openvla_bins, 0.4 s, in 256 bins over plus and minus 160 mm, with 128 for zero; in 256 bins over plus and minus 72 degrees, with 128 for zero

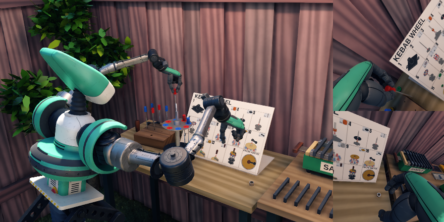R 261 115 1478, -2 87 50, 92 -17 34, 45, tips 15 17 124, 24 76 125, 7 77 125, -10 40 66, -21 39 60. L 45 -110 1899, 5 93 35, -90 20 -39, 7, tips 14 -35 125, 21 -55 126, 4 -59 126, -10 -40 66, -21 -39 60. Base. Camera 888, -5 -93 -36

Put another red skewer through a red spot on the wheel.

128 128 128 128 128 128 118 128 128 128 128 128 128 128 128 128 128 128 128 128 128 128 134 100 60 127 130 129 0 128 128 128 128 128 128 128 128 128 128 128 128 128 128 128 128 128 128
